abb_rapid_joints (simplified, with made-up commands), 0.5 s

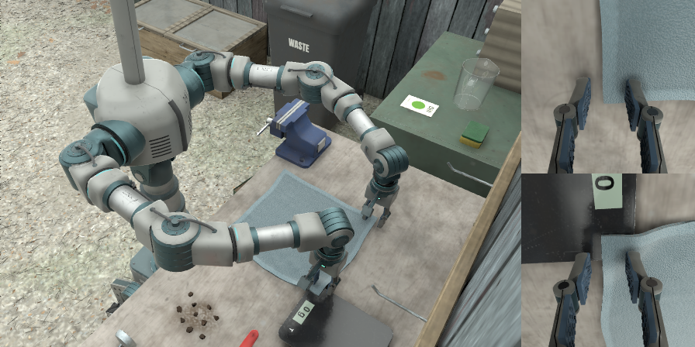R joints 99 18 -98 63 -83 86 -39, 622 -106 44, 0 0 -100, -99 10 0, 34. L joints 101 18 -109 54 -75 80 -62, 653 164 23, 0 0 -100, -99 11 0, 34. Torso joints 310. Base. Camera 782 -669 1001, -36 60 -72, 86 51 0
T_ROB_R: MoveAbsJ [99.1,17.8,-97.9,63.2,-83.0,86.4,-39.2], v10, fine, tool0;
T_ROB_R: g_MoveTo 34.2;
T_ROB_L: MoveAbsJ [101.2,18.4,-108.7,54.4,-74.8,80.5,-62.4], v10, fine, tool0;
T_ROB_L: g_MoveTo 34.2;
Set_torso [310.4];
Set_base [0.0,0.0,0.0];

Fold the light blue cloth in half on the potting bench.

T_ROB_R: MoveAbsJ [98.7,18.3,-98.3,64.9,-83.5,85.8,-38.1], v20, fine, tool0;
T_ROB_R: g_MoveTo 20.1;
T_ROB_L: MoveAbsJ [100.9,19.4,-109.0,56.6,-75.3,79.6,-61.3], v20, fine, tool0;
T_ROB_L: g_MoveTo 19.5;
Set_base [0.2,0.1,0.0];
